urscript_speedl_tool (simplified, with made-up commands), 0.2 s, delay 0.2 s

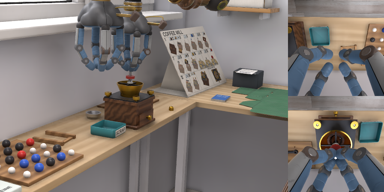R -34 267 1558, 0 100 0, -95 0 -32, 4, tips 0 -12 178, 11 0 178, 0 12 177, -12 0 177. L -119 232 1365, 0 100 -1, 32 0 -95, 25, tips 0 22 179, 22 0 179, 0 -22 179, -22 0 179. Camera 461, 1 23 97, 100 -4 0

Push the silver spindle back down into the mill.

right: speedl(in_tool([0.003, 0.003, 0.027, 0.00, 0.00, 0.00]), a=5)
right: rq_move(255)
right: set_thumb([0.000, 0.000, 0.000])
right: set_index([0.000, 0.000, 0.000])
right: set_middle([0.000, 0.000, 0.000])
right: set_ring([0.000, 0.000, 0.000])
left: speedl(in_tool([0.000, 0.000, 0.000, 0.00, 0.00, 0.00]), a=5)
left: rq_move(222)
left: set_thumb([0.000, 0.000, 0.000])
left: set_index([0.000, 0.000, 0.000])
left: set_middle([0.000, 0.000, 0.000])
left: set_ring([0.000, 0.000, 0.000])
